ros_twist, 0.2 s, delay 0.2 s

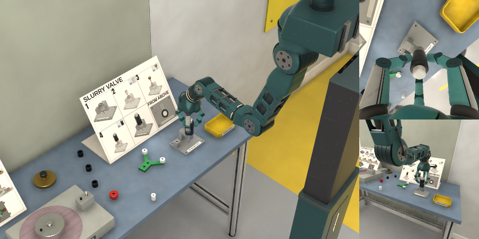R 513 -54 112, 0 0 -100, -100 -3 0, 38, tips 0 -27 153, 24 14 152, -24 14 152. Base. Camera -454 1200 1497, 48 -59 -65, -78 -63 0

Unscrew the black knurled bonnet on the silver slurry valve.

twist: {linear: {x: 0.000, y: 0.000, z: 0.000}, angular: {x: 0.00, y: 0.00, z: 0.00}}
gripper: {position: 0.016}
thumb: {thumb_x: 0.000, thumb_y: 0.106, thumb_z: -0.049}
index: {index_x: -0.119, index_y: -0.071, index_z: -0.072}
middle: {middle_x: 0.111, middle_y: -0.066, middle_z: -0.074}
cmd_vel: {linear: {x: 0.000, y: 0.000}, angular: {z: 0.00}}
